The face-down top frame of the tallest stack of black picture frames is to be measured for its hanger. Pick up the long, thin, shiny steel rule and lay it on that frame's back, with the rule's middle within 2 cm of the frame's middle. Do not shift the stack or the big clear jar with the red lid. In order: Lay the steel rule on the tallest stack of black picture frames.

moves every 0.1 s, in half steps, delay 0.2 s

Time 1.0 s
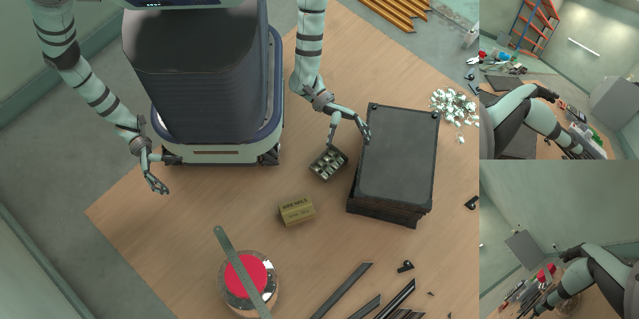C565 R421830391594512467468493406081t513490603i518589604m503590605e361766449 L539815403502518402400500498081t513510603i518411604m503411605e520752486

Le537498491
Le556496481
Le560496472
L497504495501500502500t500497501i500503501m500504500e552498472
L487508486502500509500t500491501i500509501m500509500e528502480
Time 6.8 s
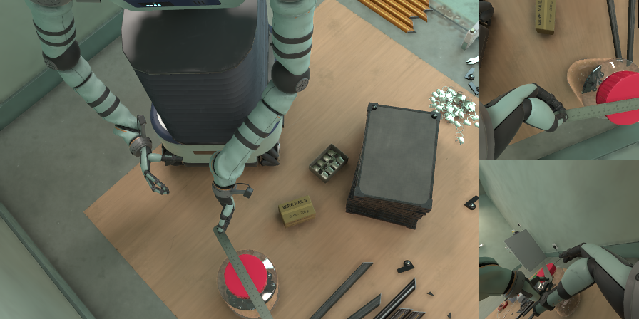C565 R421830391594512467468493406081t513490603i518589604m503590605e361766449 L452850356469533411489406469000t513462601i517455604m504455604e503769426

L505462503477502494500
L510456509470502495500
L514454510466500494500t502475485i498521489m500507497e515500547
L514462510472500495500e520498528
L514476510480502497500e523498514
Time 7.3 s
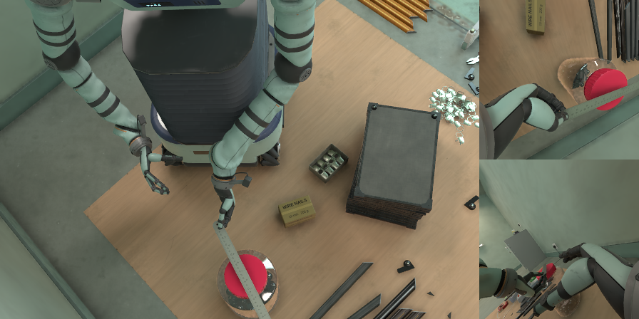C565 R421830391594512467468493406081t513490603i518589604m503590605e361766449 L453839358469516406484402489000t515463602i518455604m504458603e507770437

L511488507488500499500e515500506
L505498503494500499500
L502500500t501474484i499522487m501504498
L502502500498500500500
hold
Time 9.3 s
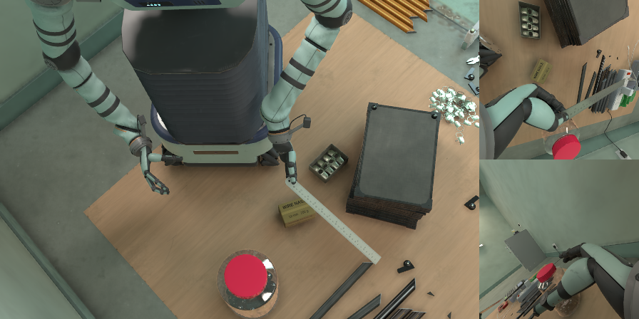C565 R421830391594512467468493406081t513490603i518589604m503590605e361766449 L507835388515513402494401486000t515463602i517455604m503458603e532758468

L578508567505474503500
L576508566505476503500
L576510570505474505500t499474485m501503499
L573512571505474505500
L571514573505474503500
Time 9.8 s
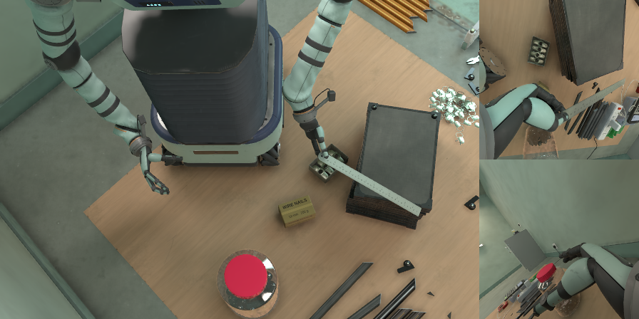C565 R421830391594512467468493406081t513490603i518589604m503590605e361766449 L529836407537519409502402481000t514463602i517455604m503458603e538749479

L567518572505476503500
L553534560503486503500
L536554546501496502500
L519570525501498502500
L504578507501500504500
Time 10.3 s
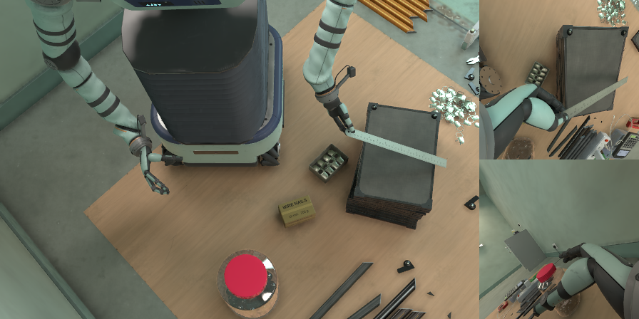C565 R421830391594512467468493406081t513490603i518589604m503590605e361766449 L547844427552523418510403478000t514464602i517455604m504457604e539746482

L500574500503500505500
L500566500
L500558500503500503500
L500550500501500504500m500506497
L502542500
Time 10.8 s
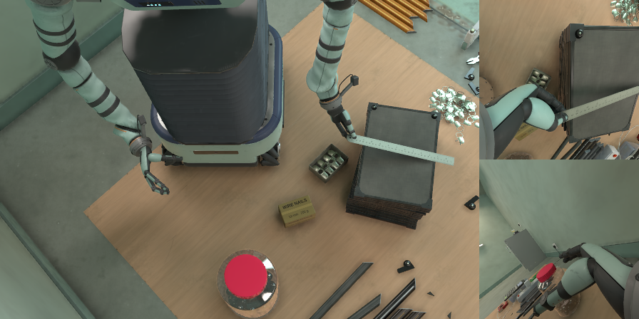C565 R421830391594512467468493406081t513490603i518589604m503590605e361766449 L548861428552525418512403478000t513463602i517456604m504456604e533758469

L502534500501500502500
L500524500
L500516498t502475485i499521487m501508496
hold
L500506500502500500500
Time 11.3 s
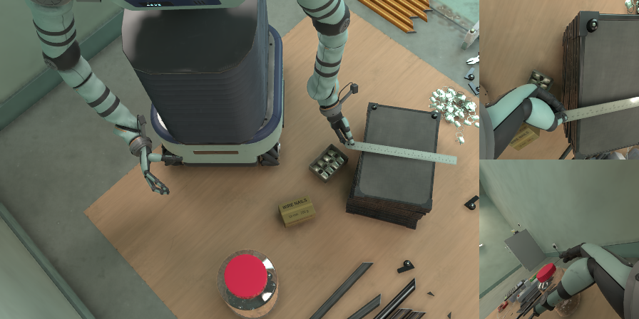C565 R421830391594512467468493406081t513490603i518589604m503590605e361766449 L548869428551526418514404478000t512463602i517456604m503455605e528763459

hold
hold
hold
hold
L501504502
L501506502
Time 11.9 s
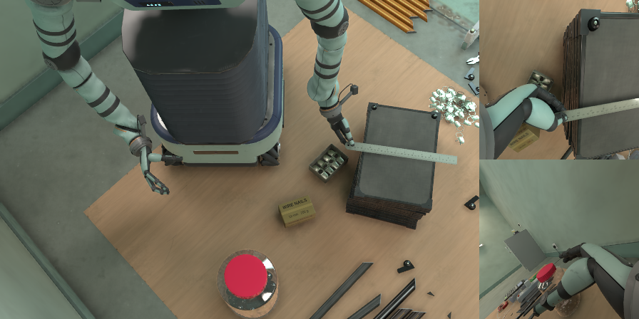C565 R421830391594512467468493406081t513490603i518589604m503590605e361766449 L548869428551527418514404477000t512463602i517456604m504455605e528763459

hold
hold
hold
L500506498t501487494i499511495m500505498
L500510498t499500500i500501500m500501500
Lt500501500i500499500m500499500
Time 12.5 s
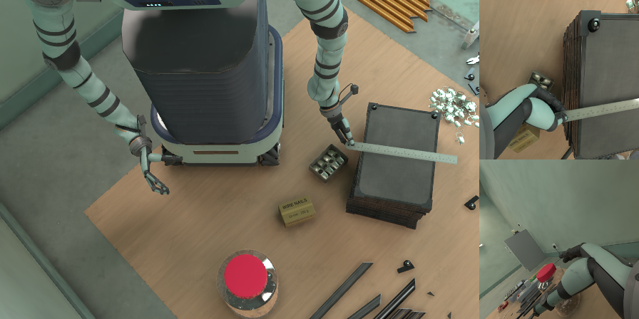C565 R421830391594512467468493406081t513490603i518589604m503590605e361766449 L548870428551527418514404477000t512463602i517456604m504455605e527763458

Lt500501500i501499500m500498500
Lt500501499i500498499m500497499
Lt500502500i500498500m500497500
Lt500511501i500490500m500491500
Lt500511502i500489501
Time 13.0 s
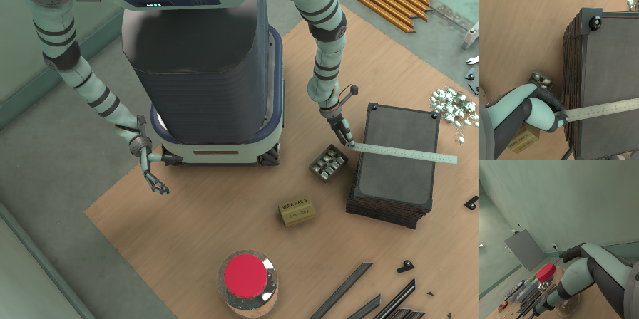C565 R421830391594512467468493406081t513490603i518589604m503590605e361766449 L548871428551527418514404477001t512466602i517453604m504452605e527764457

Li500492501
Lt500505501i500497501m499497500
hold
Lt501504500i500499500m499498500
L498504508t501509500i500493500m500492500
L495504519t500513500i500487500m500487500
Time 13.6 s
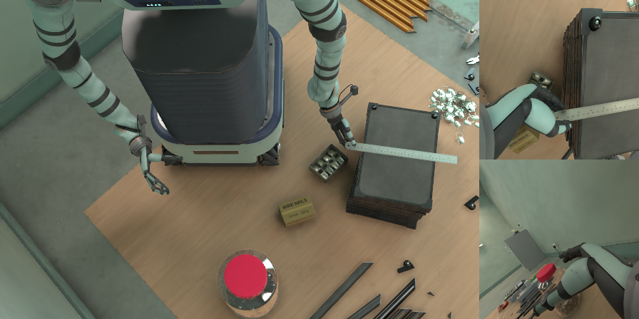C565 R421830391594512467468493406081t513490603i518589604m503590605e361766449 L548871428551527418514404477021t512477604i517443606m504443605e527764457

L495504530t500512500i500488500m500488500
L493500537t500501500i500500499m500500501
L491488543t500502500i500499500m500499500
L491476545t500507500i500494500m500494500
L494462534t500514500i500486500m500486499e538460565
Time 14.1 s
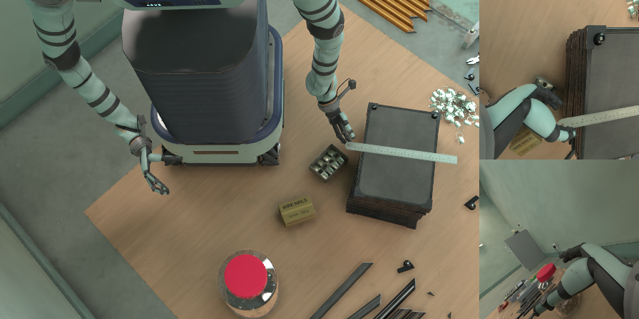C565 R421830391594512467468493406081t513490603i518589604m503590605e361766449 L546870435551527418514404477043t513488604i518433605m504433606e526763463

L497450520t500517500i500483500m500483500e543450568
L500444510500500500500t500516499i500487500m500484500e538446565
L500442502i500491499
L500450500i500496499
L500464500
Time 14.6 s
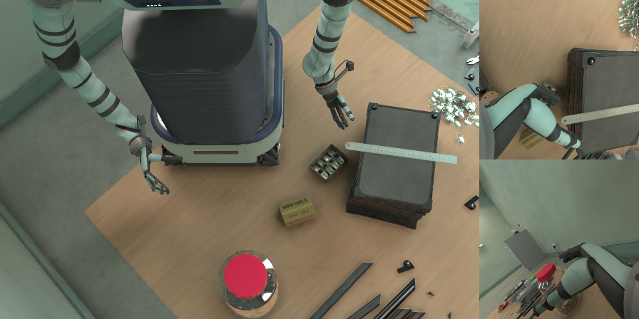C565 R421830391594512467468493406081t513490603i518589604m503590605e361766449 L545856442551528419515404476081t512508604i518414605m503414606e536750480

L500482498
hold
hold
hold
hold
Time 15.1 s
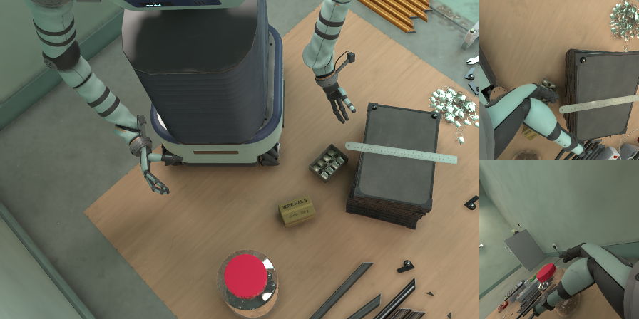C565 R421830391594512467468493406081t513490603i518589604m503590605e361766449 L545849442551527418514404477081t512510603i518411604m503411605e538746484

hold
hold
hold
hold
hold
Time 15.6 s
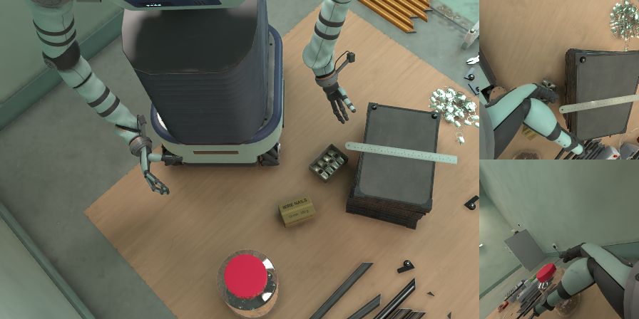C565 R421830391594512467468493406081t513490603i518589604m503590605e361766449 L545849442551527418514404477081t512510603i518411604m503411605e538746484

hold
hold
hold
hold
hold
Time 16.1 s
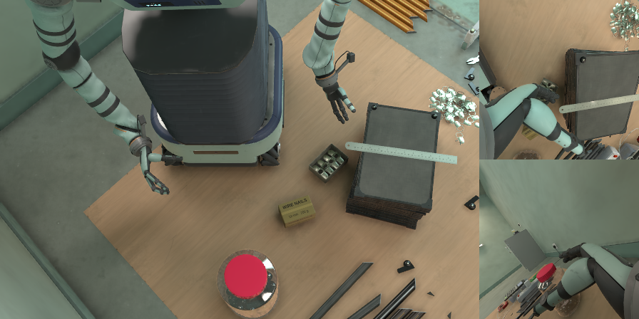C565 R421830391594512467468493406081t513490603i518589604m503590605e361766449 L545849442551527418514404477081t512510603i518411604m503411605e538746484

done
